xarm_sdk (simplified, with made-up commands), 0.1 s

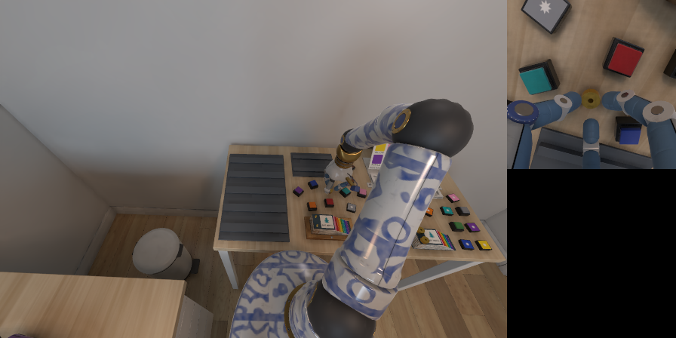R 498 -144 35, 0 -1 -100, 17 98 -1, 26, tips 0 -21 147, 18 11 146, -19 10 146. Base. Camera 16 153 743, 62 1 -78, 2 -100 0
arm.set_servo_cartesian([498.0, -143.6, 35.2, -179.6, -0.2, 170.0])
arm.set_gripper_position(155)
arm.move_thumb(0.0, -20.7, 146.8)
arm.move_index(18.2, 10.6, 146.4)
arm.move_middle(-18.5, 10.1, 146.3)
base.move(0.0, 0.0, 0.0)

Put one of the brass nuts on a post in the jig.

arm.set_servo_cartesian([498.1, -144.6, 20.9, -179.6, -0.1, 170.5])
arm.set_gripper_position(159)
arm.move_thumb(0.0, -21.0, 146.9)
arm.move_index(18.8, 10.8, 146.5)
arm.move_middle(-18.9, 10.2, 146.4)
base.move(-0.2, -0.1, 0.0)
